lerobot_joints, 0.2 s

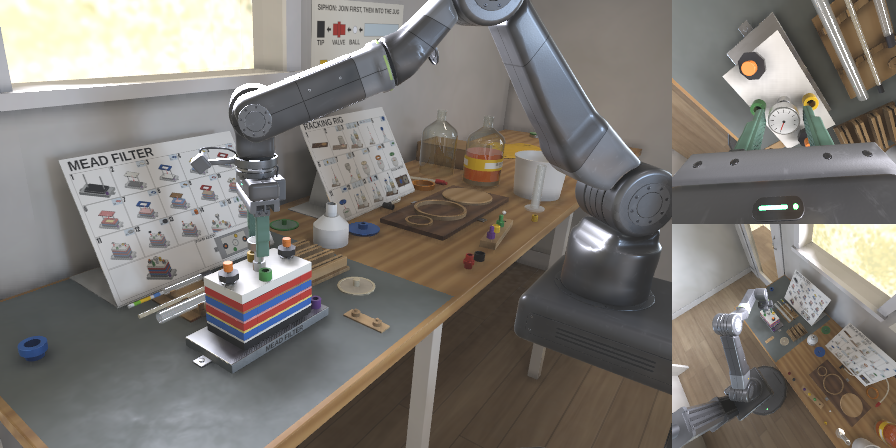R joints -48 51 61 0 68 168, 523 417 171, 0 0 -100, 87 -50 0, 47. Torso joints 445. Base. Camera -84 972 522, 58 -73 -36, -78 -63 3
{"j1.pos": -47.9, "j2.pos": 50.9, "j3.pos": 60.8, "j4.pos": 0.0, "j5.pos": 68.4, "j6.pos": 167.9, "grip.pos": 42, "t1.pos": 444.6, "forward.pos": 0.0, "left.pos": 0.0, "turn_left.pos": 0.0}

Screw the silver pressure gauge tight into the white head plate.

{"j1.pos": -48.0, "j2.pos": 51.0, "j3.pos": 60.6, "j4.pos": 0.0, "j5.pos": 68.5, "j6.pos": 161.5, "grip.pos": 47, "t1.pos": 444.6, "forward.pos": 0.0, "left.pos": 0.1, "turn_left.pos": 0.0}
